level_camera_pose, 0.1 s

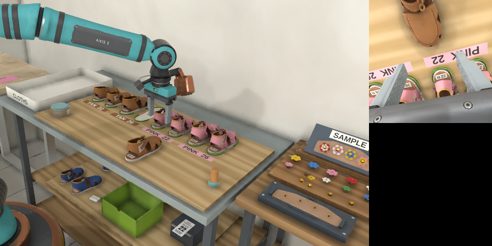R -53 551 1133, 0 100 1, -76 0 65, 71. Base. Camera 675, 3 45 89, 100 -7 0
R487638533500600501424500565071 B500500500

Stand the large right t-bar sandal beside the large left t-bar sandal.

R476638519500600500421500562071
